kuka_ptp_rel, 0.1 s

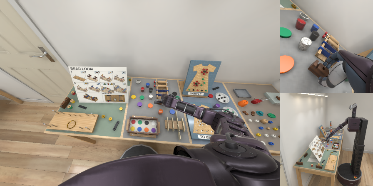R joints 28 49 -64 97 11 -60 80, 469 -247 36, 0 0 -100, 95 -33 0, 32, tips 13 17 104, 20 62 105, 5 62 105, -8 34 55, -18 33 50. Torso joints 792. Base. Head -8 55. Camera 122 -13 702, 57 -8 -82, -14 -99 0

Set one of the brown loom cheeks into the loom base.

GRIP(32.5)
